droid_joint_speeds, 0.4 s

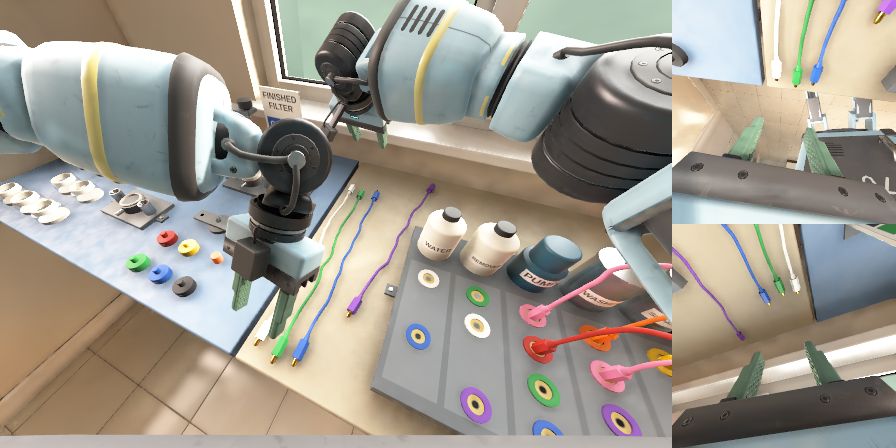R joints 139 2 -103 55 -104 86 -95, 716 -76 186, 46 -30 -83, 54 84 0, 56. L joints 148 19 -109 111 -46 94 50, 338 103 137, -47 29 -84, -53 -85 0, 56. Torso joints 297. Base. Head 0 48. Camera 226 0 436, 67 0 -74, 0 -100 0

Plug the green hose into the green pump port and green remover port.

[-0.21, 0.06, -0.28, 0.41, -0.49, -0.37, 0.34, 0.49, -0.28, -0.09, -0.21, -0.22, 0.08, -0.04, 0.08, 0.49, 0.001, 0.000, 0.000, 0.000, 0.00, 0.00]
